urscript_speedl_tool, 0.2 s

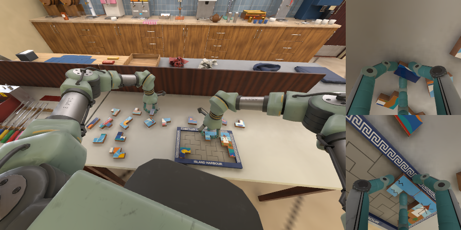R 200 558 359, 0 100 1, 98 0 18, 44, tips 0 -30 146, 26 15 147, -26 15 146. L -139 570 550, 0 100 0, 80 0 -59, 27, tips 0 20 146, 18 -11 146, -20 -12 146. Base. Head 19 48. Camera 588, 0 75 66, 100 0 0

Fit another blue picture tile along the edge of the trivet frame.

speedl(in_tool([0.003, -0.002, -0.008, 0.00, 0.00, 0.00]), a=5) # right
rq_move(177) # right
set_thumb([0.000, 0.000, 0.000]) # right
set_index([0.000, 0.000, 0.000]) # right
set_middle([0.000, 0.000, 0.000]) # right
speedl(in_tool([0.003, 0.000, -0.015, 0.00, 0.00, 0.00]), a=5) # left
rq_move(234) # left
set_thumb([0.000, 0.000, 0.000]) # left
set_index([0.000, 0.000, 0.000]) # left
set_middle([0.000, 0.000, 0.000]) # left
set_base([0.000, 0.000, 0.00])
set_head([0.00, 0.00])
